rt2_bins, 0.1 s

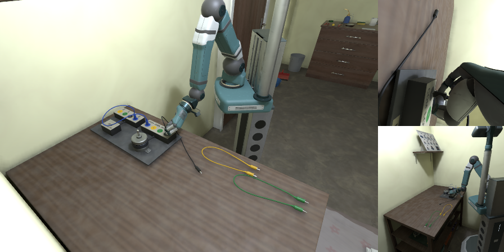R 427 316 64, 78 2 -63, 5 99 10, 1, tips 16 34 107, 18 55 110, 7 45 63. Base. Camera 327 1087 667, -2 -80 -60, -100 3 -2

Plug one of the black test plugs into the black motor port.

0 128 128 126 128 128 128 255 128 128 128 128 128 128 128 128 128 128 128 128
